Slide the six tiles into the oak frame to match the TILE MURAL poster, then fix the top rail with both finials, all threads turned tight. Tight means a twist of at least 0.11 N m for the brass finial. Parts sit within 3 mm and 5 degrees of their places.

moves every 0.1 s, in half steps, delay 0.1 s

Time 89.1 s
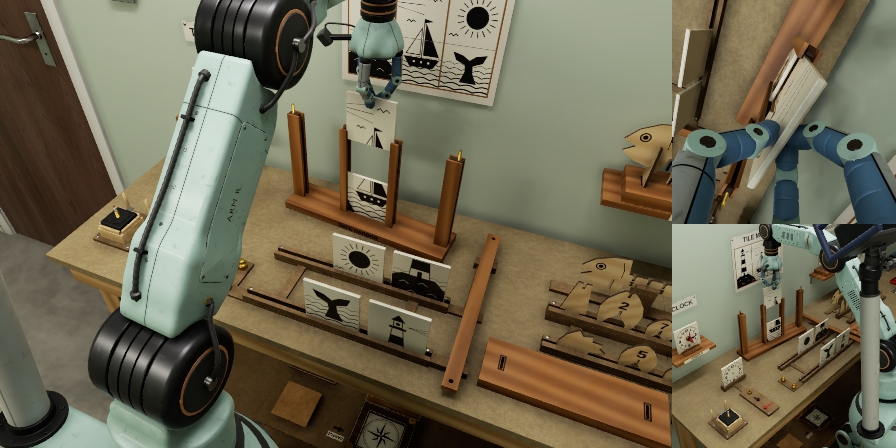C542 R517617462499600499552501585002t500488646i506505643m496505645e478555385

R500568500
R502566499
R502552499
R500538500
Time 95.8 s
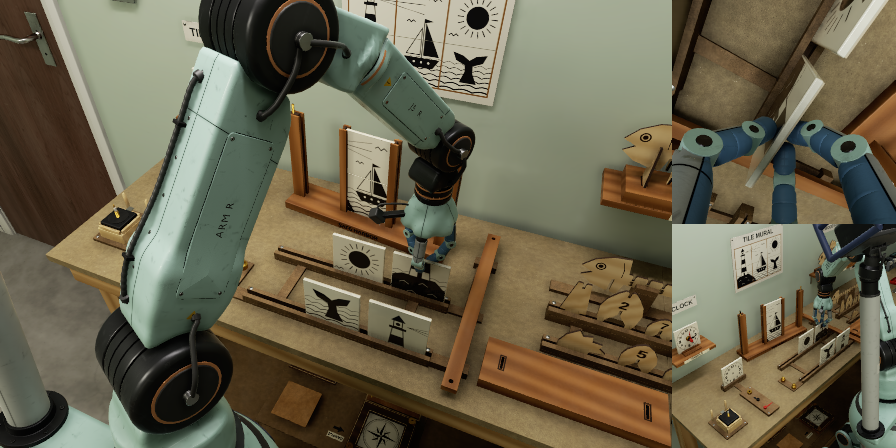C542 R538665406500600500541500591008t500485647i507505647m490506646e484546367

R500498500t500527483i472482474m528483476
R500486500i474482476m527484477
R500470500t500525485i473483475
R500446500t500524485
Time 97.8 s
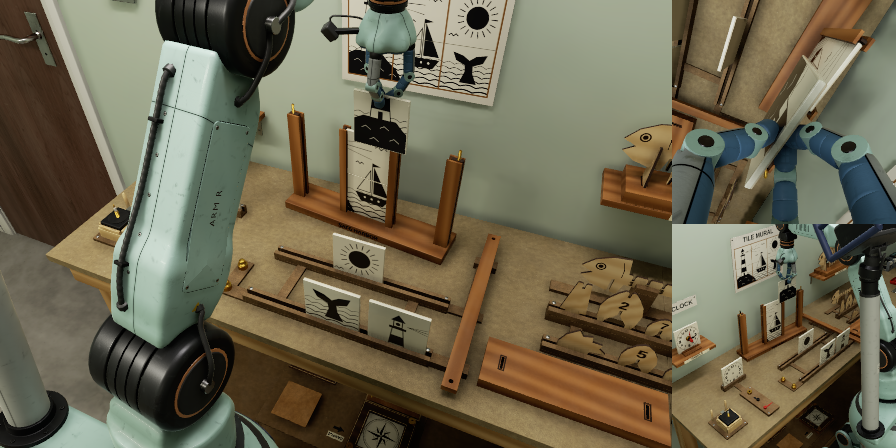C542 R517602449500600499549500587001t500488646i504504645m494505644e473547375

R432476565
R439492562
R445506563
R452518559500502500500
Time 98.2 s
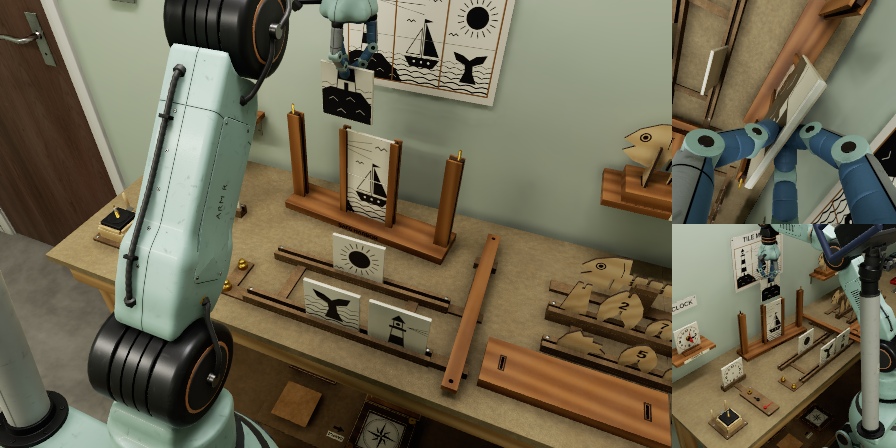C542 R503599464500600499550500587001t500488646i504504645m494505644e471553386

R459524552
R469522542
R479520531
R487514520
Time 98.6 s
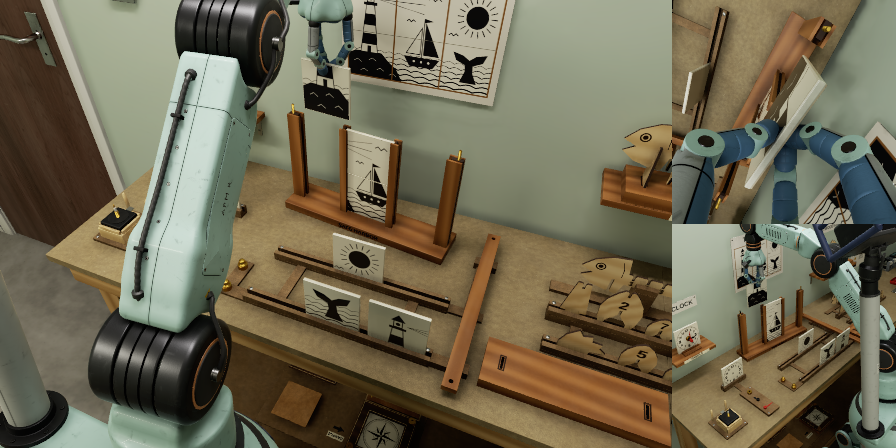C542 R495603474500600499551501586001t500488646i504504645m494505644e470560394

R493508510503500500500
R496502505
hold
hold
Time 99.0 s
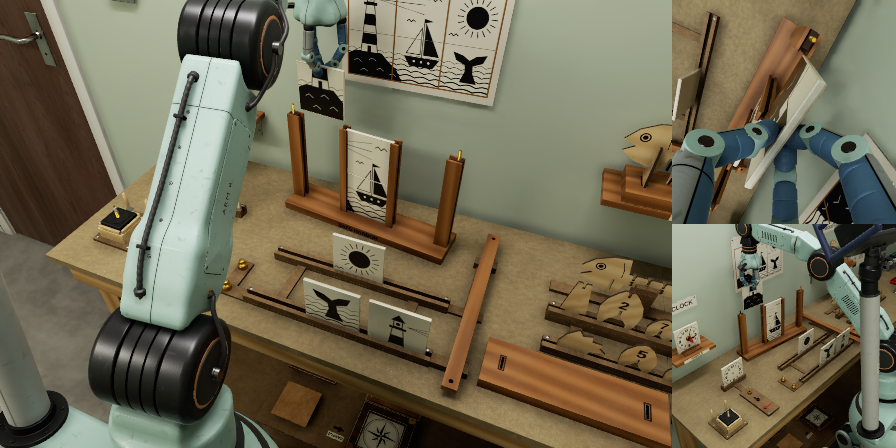C542 R493605476500600500551500586001t500488646i504504645m494505644e470561395

hold
R499502498
R499506498498498501500
R498508501
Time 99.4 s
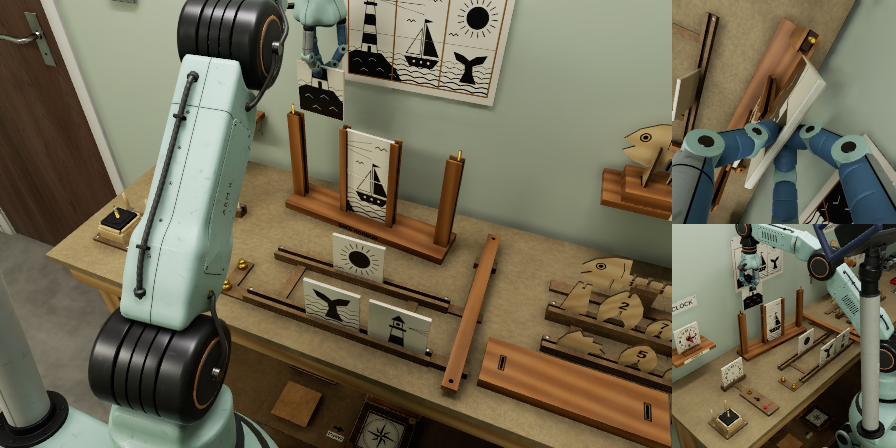C542 R493606476500600500550500586001t500488646i504504645m494505644e470560395

R498508501498500501500
R497508500498500501500
R499510498
R500510500
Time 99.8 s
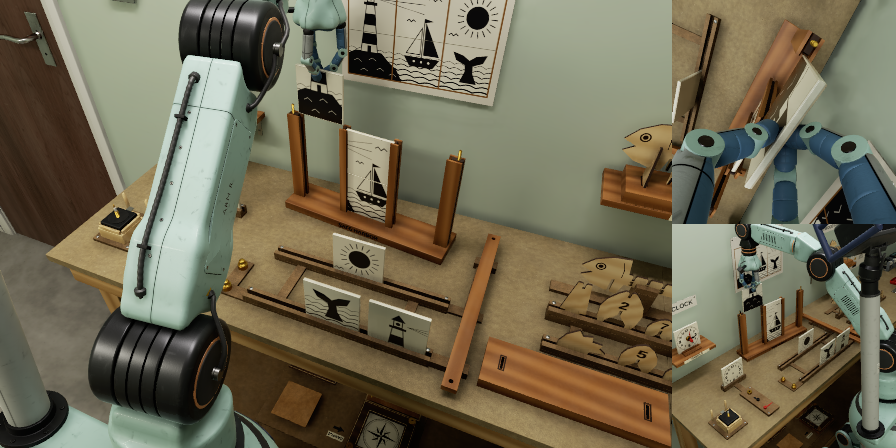C542 R493608476499600499550501587001t500488646i504504645m494505644e470561395

R500510500
R500510500
R500510500
R500508500
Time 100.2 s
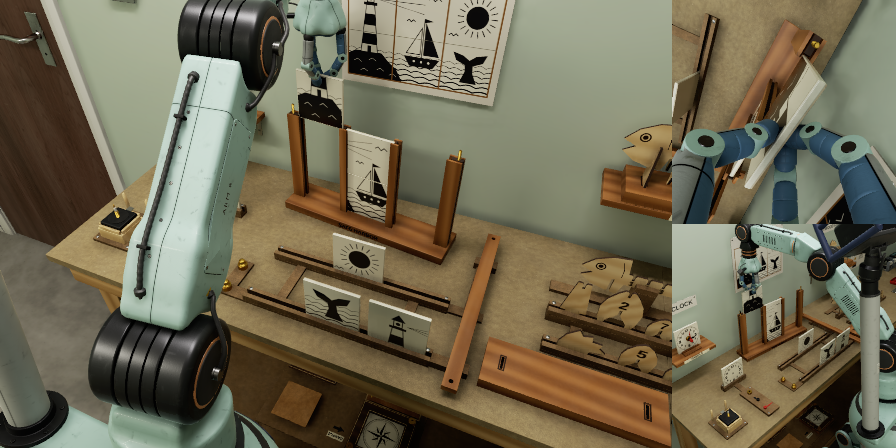C542 R493610477499600499550501586001t500488646i504504645m494505644e470560394

R500506500
hold
hold
hold
R502510499
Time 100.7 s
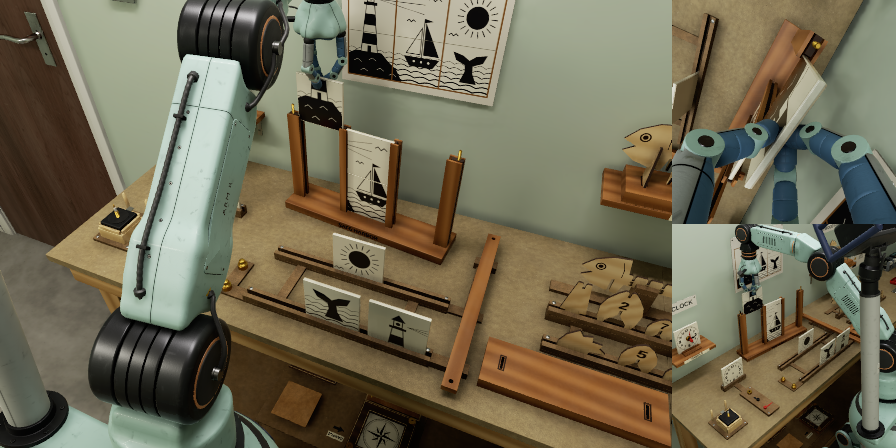C542 R493611477499600499550501586001t500488646i504504645m494505644e470560394

R502526499
R499544498
R500558500
R500564500
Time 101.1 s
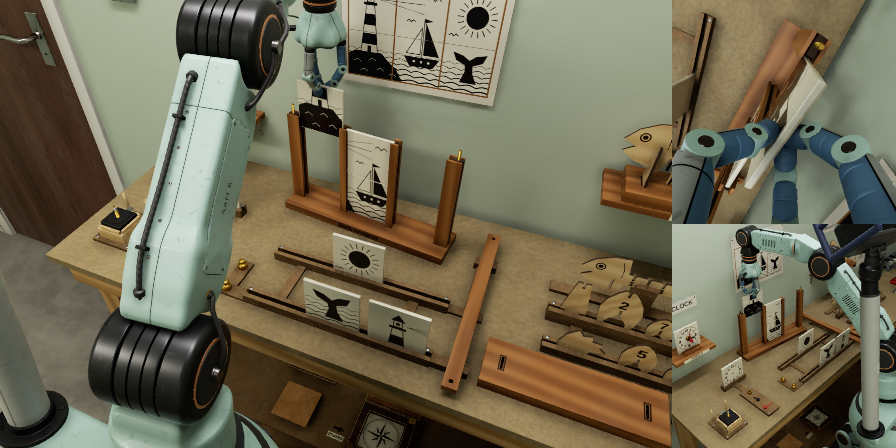C542 R493618476499600499550501587001t500488646i504505645m494505644e470559394

R500564500
R500564500
R500566500
R499566498
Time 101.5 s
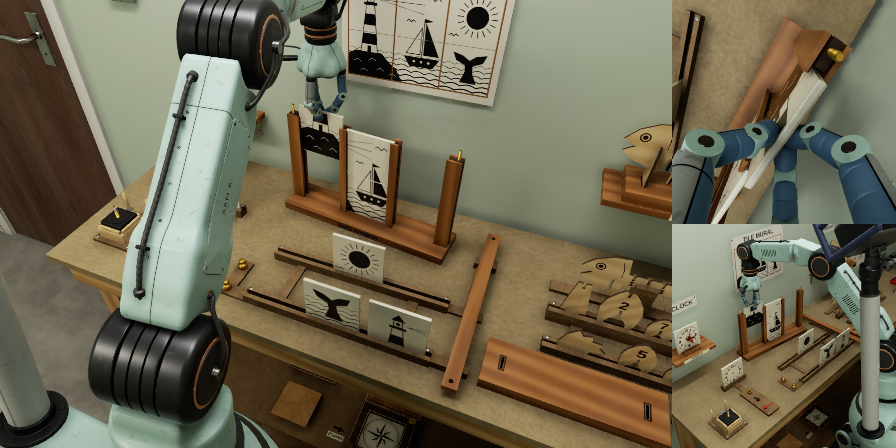C542 R493633477499600499550502587001t500488646i504505645m494505644e470560394

R499566498
R502566499
R502564499
R500564500
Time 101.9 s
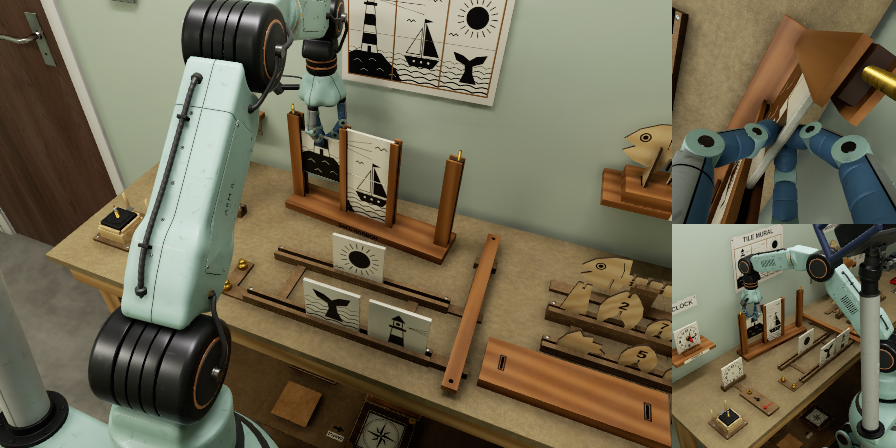C542 R493648477499600499550501587001t500488646i504505645m494505644e471563397

R500560500
R500544500
R500530500
R499520498
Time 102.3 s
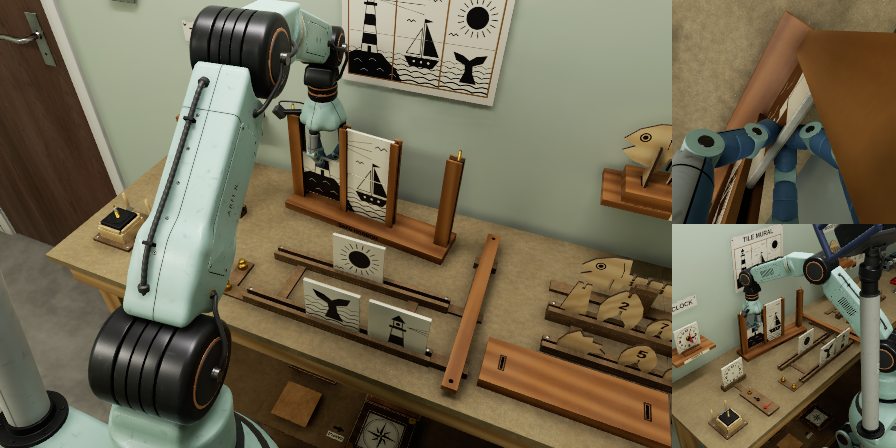C542 R493659477499600499550502587001t500488646i504505645m494505644e471566399

R500514500
R500508500
R500504500
hold
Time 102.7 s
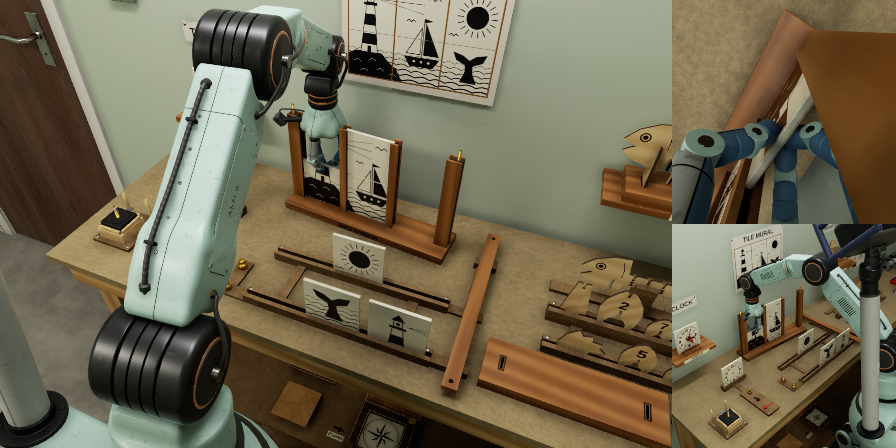C542 R493662477499600499550501587001t500488646i504505645m494505644e472566399

hold
R500502500t500513493i485490489m514491490
Rt500501500i499500500m501500500
Rt500498500i502501500m498501500
Rt500496500i503502500m497502500
Rt500494500i508504500m494503500
Rt500493500i509503500m493503501
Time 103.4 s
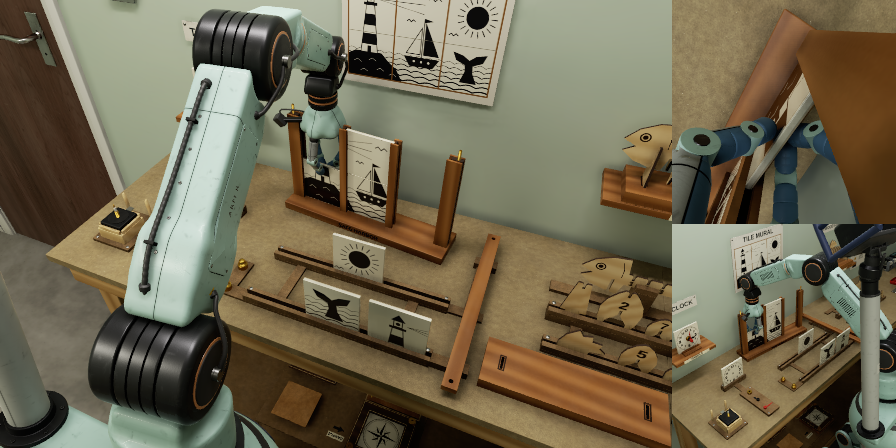C542 R493662477499600499550501587010t500483646i508507646m491507645e472567400

Rt500498501i508503501m493502502
Rt500501500i505501501
R500494500t500502500
R500482500
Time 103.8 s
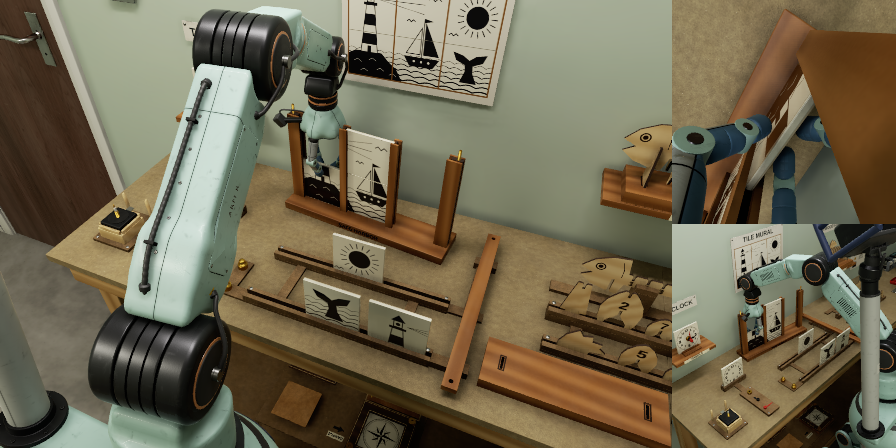C542 R493662477499600499550501587021t500481647i516510646m484509646e472566399

R500460500
R500436500
R500416500
R500406500
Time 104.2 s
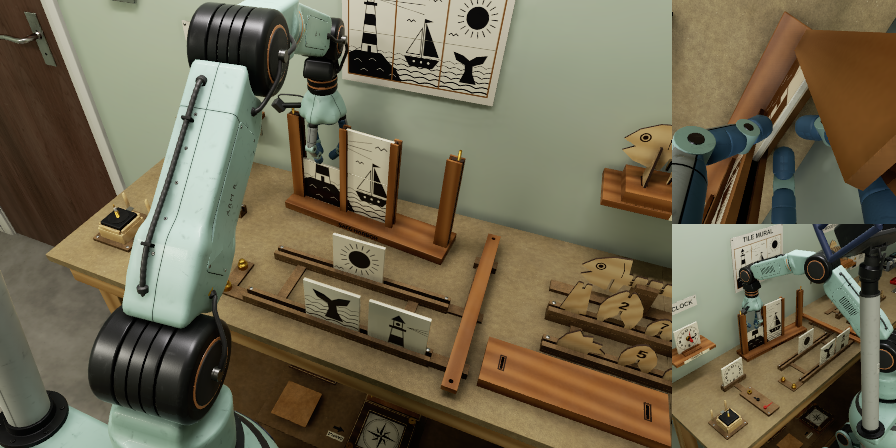C542 R493649477499600499550501587021t500481647i516509647m484509647e471563396

R500402497
R501402494
R507408477497498500500t500499500m499501500
R517426449499496498500
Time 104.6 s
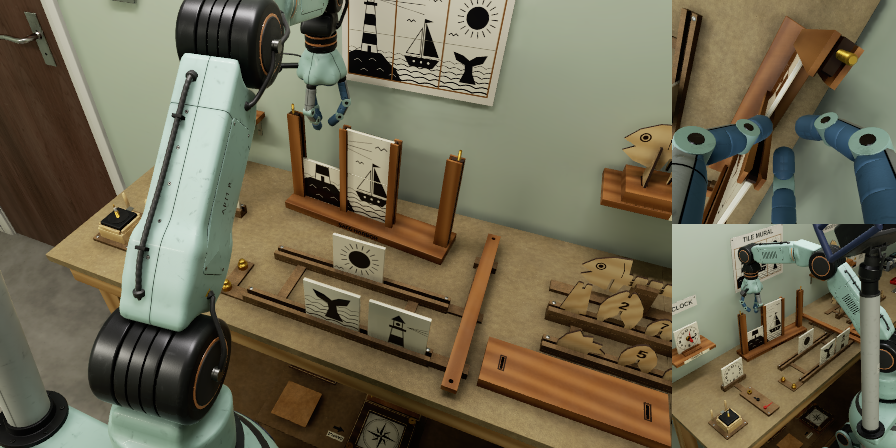C542 R494628474499600499550502587021t500481646i516509647m484509647e470558392

R524454423500496500500i501500500m499501500
R528486408
R530508401500498500500i501501500m499500500
R532516400
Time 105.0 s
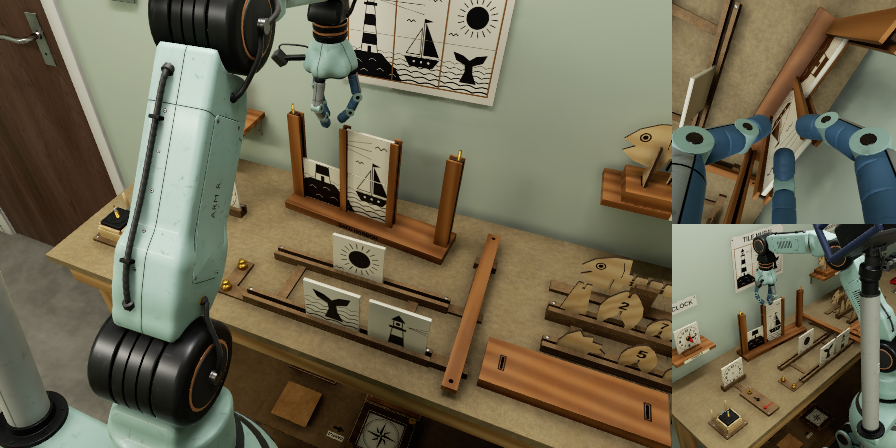C542 R499623456500600499548501588023t500480647i517510647m483510647e468546376

R531518398500498500500t500499500i501501500m499500500
R532518400
R530518401497498500500t500499500m499501500
R530518401497498500500
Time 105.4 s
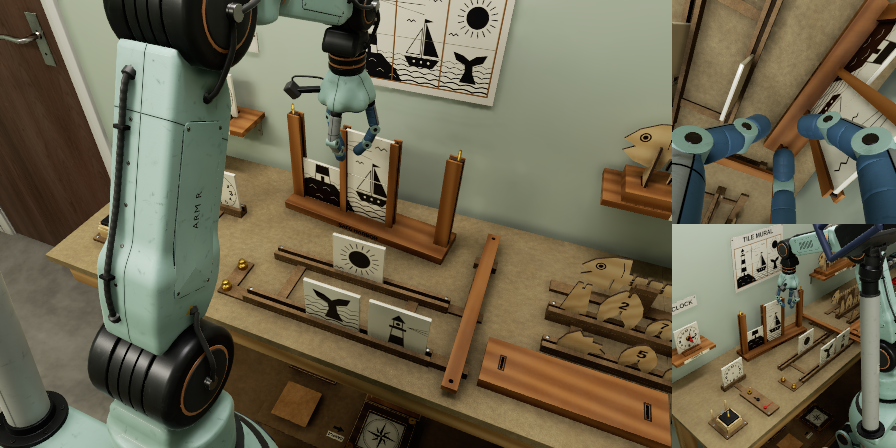C542 R506627433499600500546501589025t500479647i518510647m482510647e466538361

R530516401499498498500t500499500i501500500m499501500
R532516400500498500500
R530518401500498500500t500499500
R532518400499498498500
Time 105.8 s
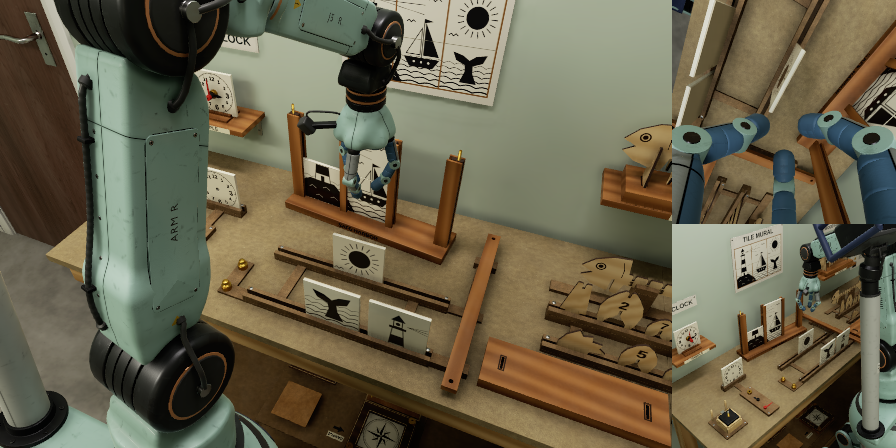C542 R512631411499600500545500589027t500478647i518510647m481511647e461534350

R531518403t500499500i501501500m499500500
R530518404499498498500
R529528410497496500500t500499500i501501500m499501500
R526540419
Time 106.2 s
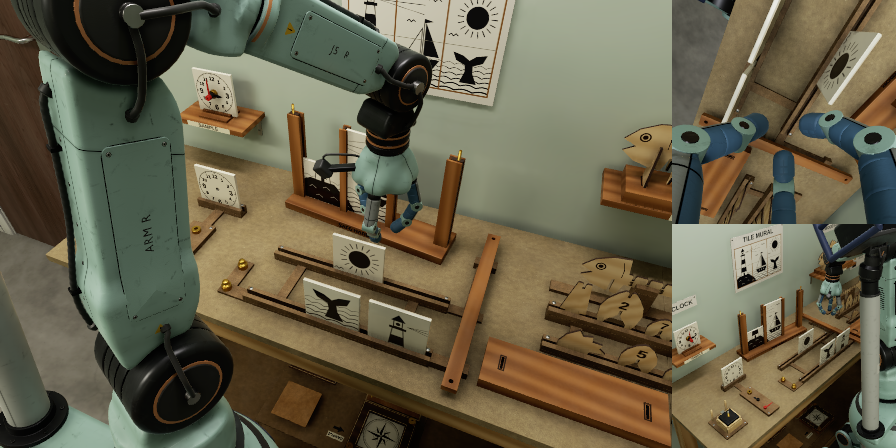C542 R519636390500600500543500590029t500478647i519511647m481511647e456533345

R521556436499498498500
R515566453
R509564473499498498500
R505550486
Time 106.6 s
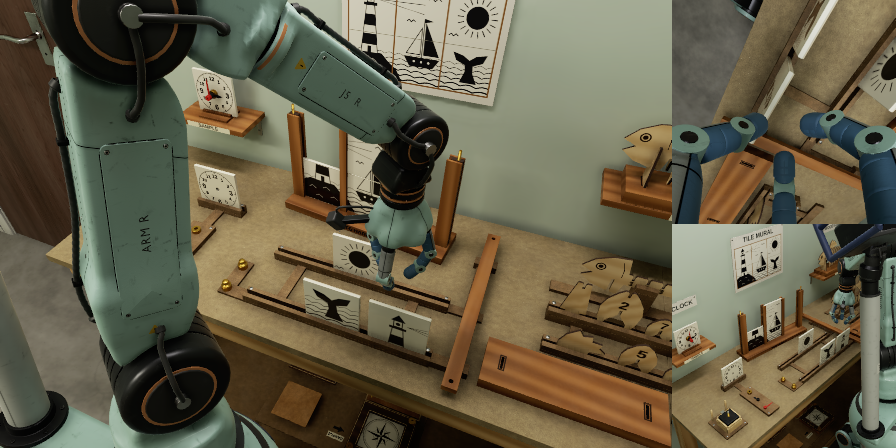C542 R522649379500600500542500591030t500477647i520511647m480512647e460534347

R502534496
R500520500
R500510500
R500504500
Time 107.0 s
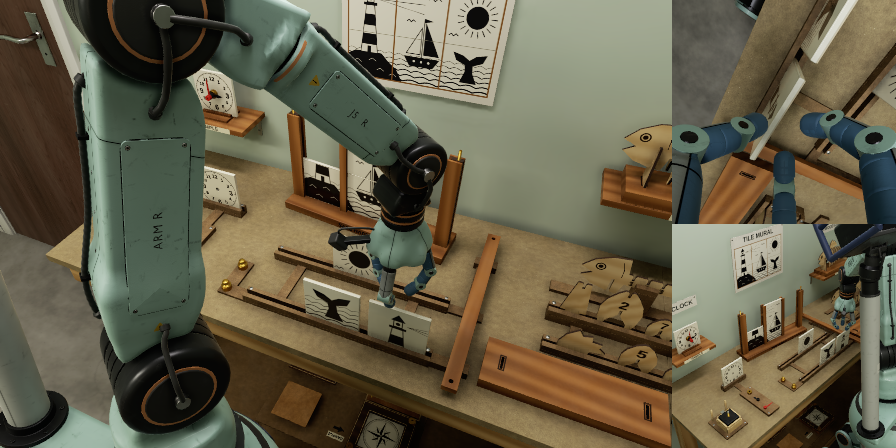C542 R522654379500600500542500591030t500477647i520511647m480512647e463534349

hold
hold
R503508498
R509516496
R514524495500498500500
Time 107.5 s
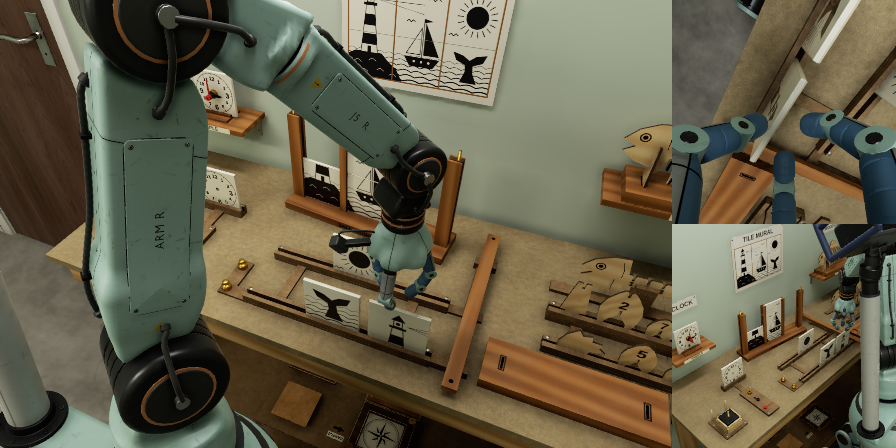C542 R523656378500600500542500591030t500477647i520511647m480512647e465535350

R514528495
R509532496
R506530498
R503524498
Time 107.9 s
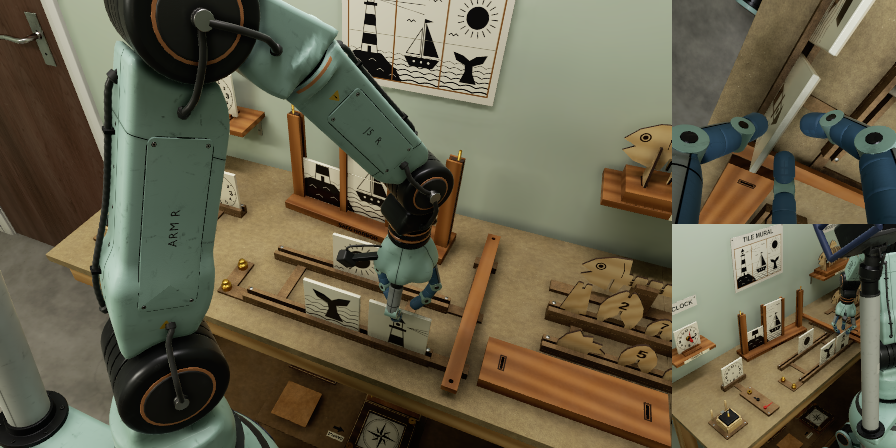C542 R525662377500600500541500591030t500477647i520511647m480512647e470537353

R502518499t500505500i496497500m504497500
R500510500
R500504500t500505500i495497500m505497500
R500502500t500505500i495497500m505497500
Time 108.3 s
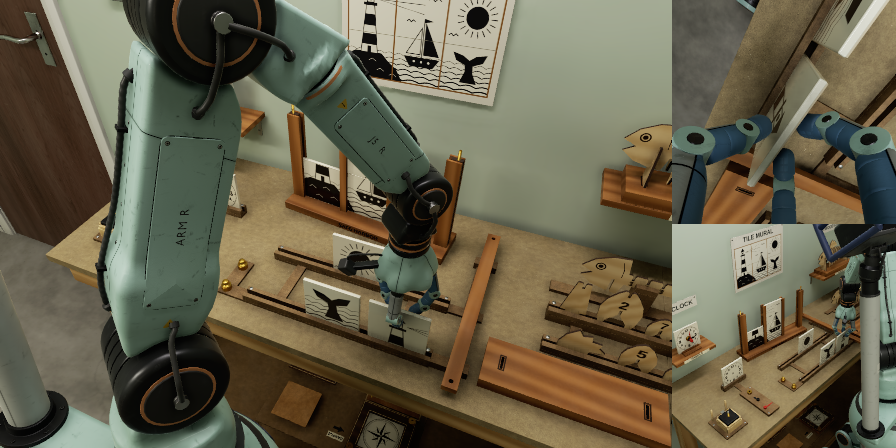C542 R526665377500600500541500591021t500482647i516509647m484509647e472537354

Rt500505500i495498500m505497500
Rt500505500i495497500m505497500
Rt500505500i495497500m505497500
Rt500500499i495497500m501499500
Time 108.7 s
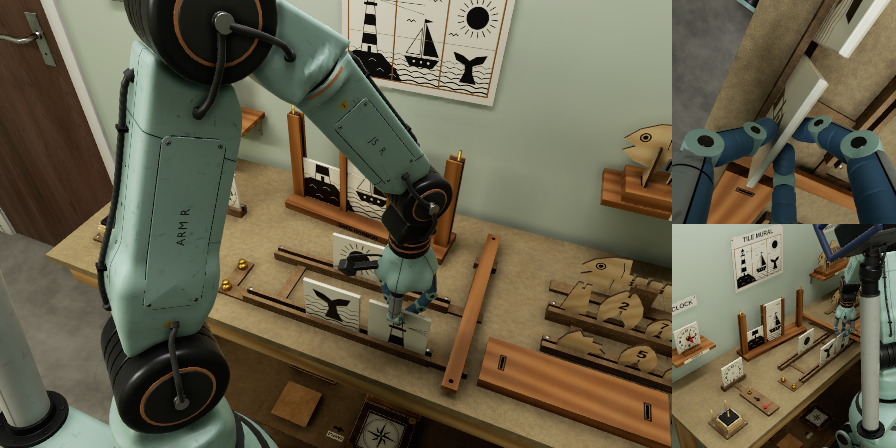C542 R526665377500600500541500591011t500486647i511507647m489507647e472537354

Rt500499499i494496499m500500499
Ri494496499
Rt500507498i493495496m508495496
Rt500518492i483489488m520488488
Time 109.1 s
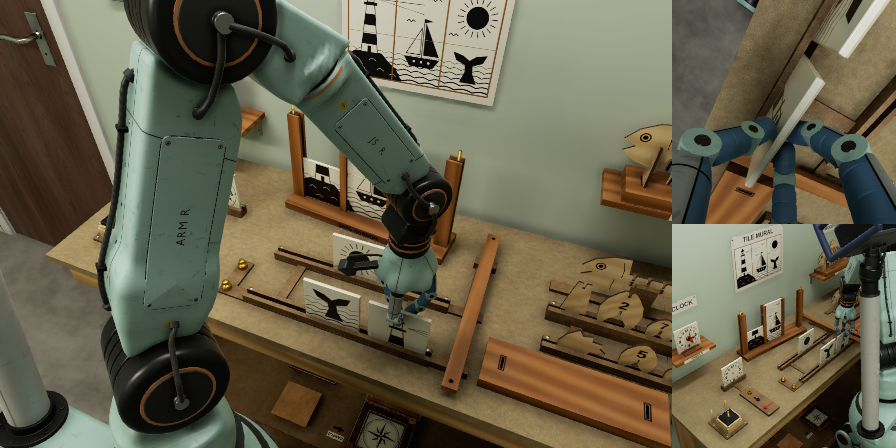C542 R526665377500600500541500591007t500485647i506505647m490506646e472537354

Rt500526485i475484477m528483478
R500498500t500527483i473482474m527483477
R500486500m528483475
R500468500i472482473m527483476
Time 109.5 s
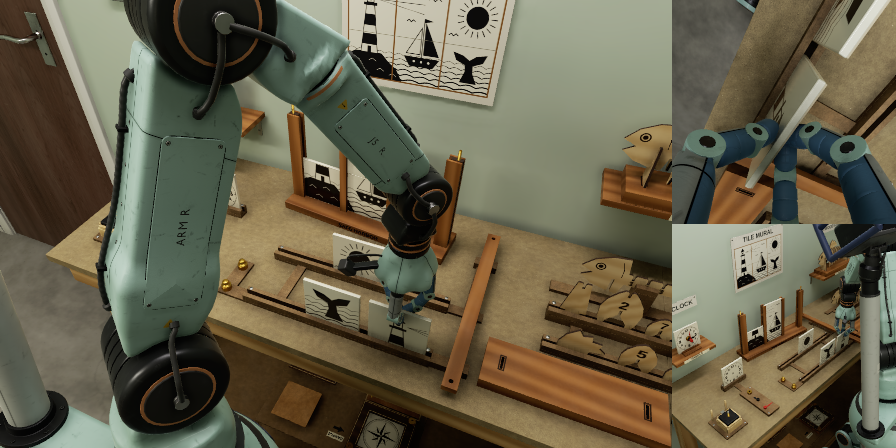C542 R526664377500600500541500591001t500488646i505504646m495505645e471537353

R500442500
R500418503
R498402507501502502500
R497394515
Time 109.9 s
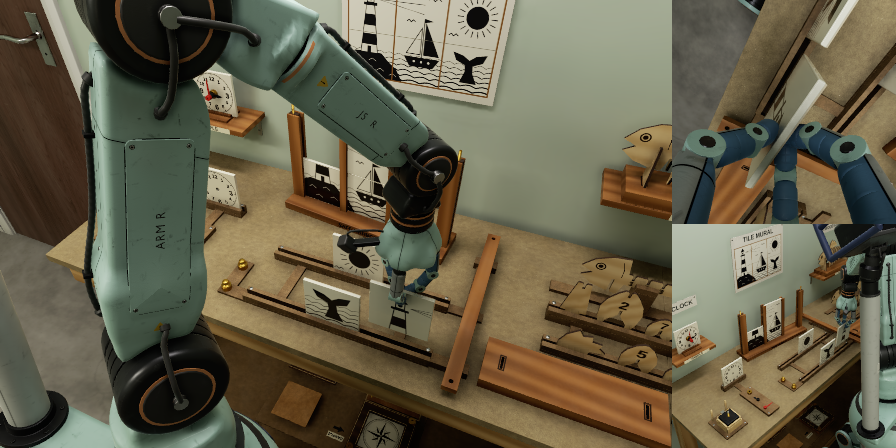C542 R525648378500600500541499591001t500488646i505504646m495505645e461534348

R496394528498504501500
R493400540
R491410557500504500500
R488420573
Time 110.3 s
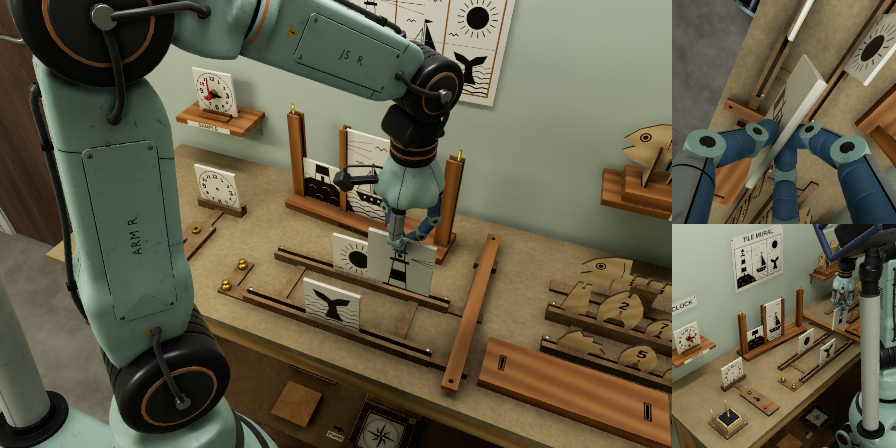C542 R524626387501600500544500590001t500488646i505504646m495505645e454533343

R486436587501502502500
R483452596501504502500
R481462600
R479466604500502500500
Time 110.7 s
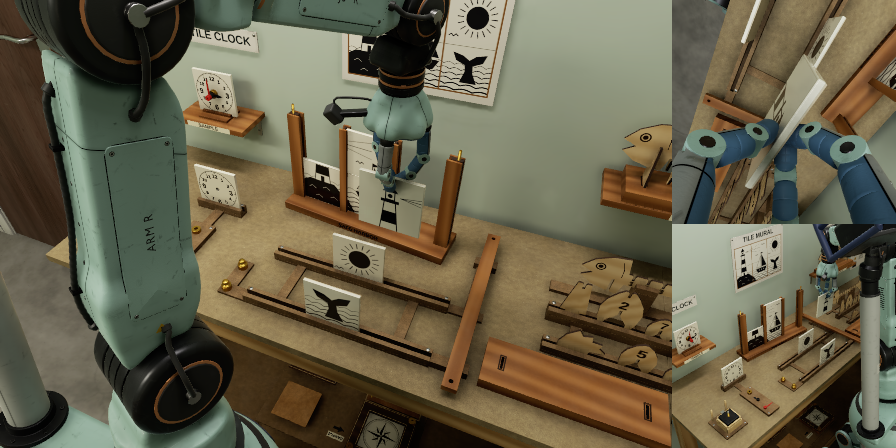C542 R520614407500600500546500589001t500488646i505504646m495505645e459534347

R475468602501502502500
R471468600501504502500
R467466598
R464464598
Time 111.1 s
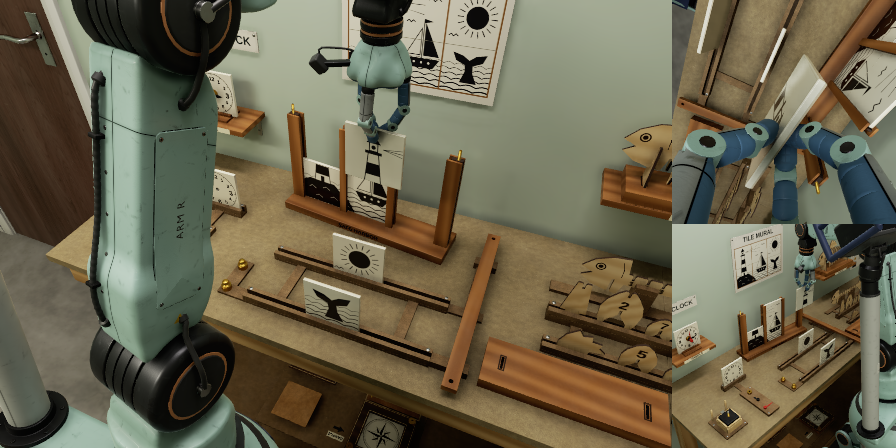C542 R514606429500600499548501588001t500488646i505504646m495505645e465537358

R459464594503502500500
R454466591503504500500
R454472588
R456480587500502500500
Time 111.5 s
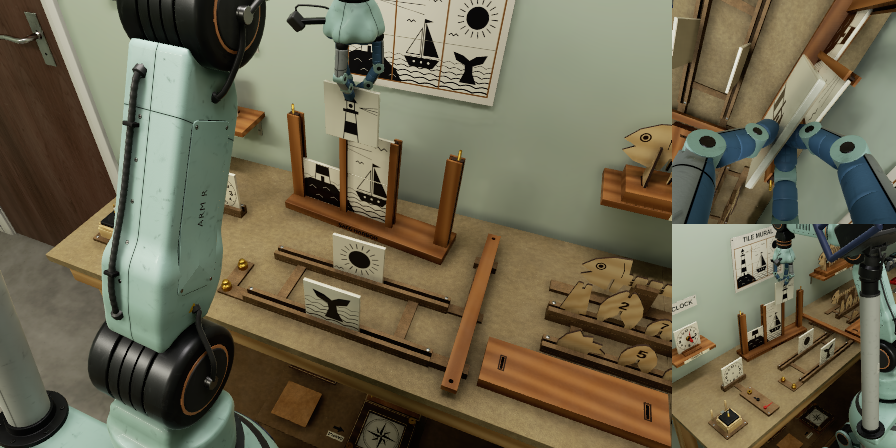C542 R505599449500600500550500587001t500488646i505504646m495505645e468543371

R459494582
R464508578
R469516572
R474522565501502502500
